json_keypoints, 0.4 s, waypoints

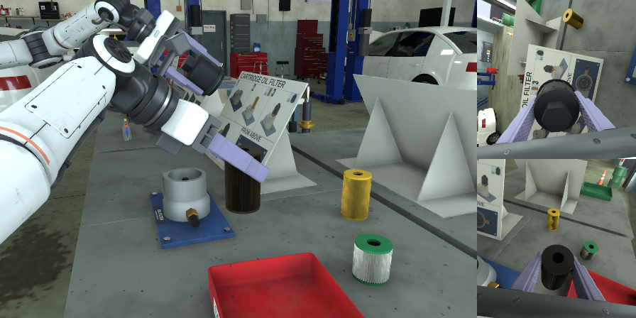R 550 -280 174, 79 3 -61, 3 -100 -1, 54. L 659 103 278, 76 -18 -62, -65 -22 -73, 75. Camera 265 -755 361, 47 83 -30, 87 -49 -1
{"right": {"points": [455.7, -283.6, 247.2, 549.2, -243.4, 173.8, 551.5, -317.1, 173.3]}, "left": {"points": [567.3, 124.4, 352.5, 628.2, 92.9, 243.0, 689.8, 113.8, 312.9]}}

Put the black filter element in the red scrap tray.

{"right": {"points": [445.3, -385.8, 205.5, 545.2, -383.9, 131.9, 526.1, -444.6, 131.8]}, "left": {"points": [567.1, 124.4, 352.8, 631.2, 94.2, 246.9, 686.4, 112.8, 309.7]}}
